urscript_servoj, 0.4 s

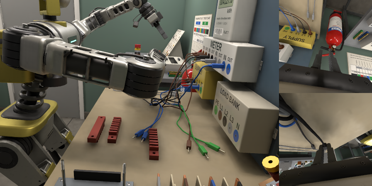R joints 80 16 -89 97 112 -64 -55, 320 101 45, -39 51 -77, -79 -62 0, 12. L joints 137 72 -111 112 89 -75 35, 483 326 266, 64 -5 -77, 8 100 0, 21. Torso joints 354. Base. Camera 306 -764 334, 5 95 -32, 100 -4 4
servoj([1.4007, 0.2813, -1.5448, 1.6956, 1.9556, -1.1172, -0.9532]) # right
rq_move(228) # right
servoj([2.3909, 1.2532, -1.9325, 1.9462, 1.5584, -1.3017, 0.6176]) # left
rq_move(207) # left
set_torso([0.354])
set_base([0.000, 0.000, 0.0000])

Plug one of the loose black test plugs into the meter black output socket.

servoj([1.5859, 0.4003, -1.5672, 1.9078, 1.8189, -0.8956, -0.3608]) # right
rq_move(254) # right
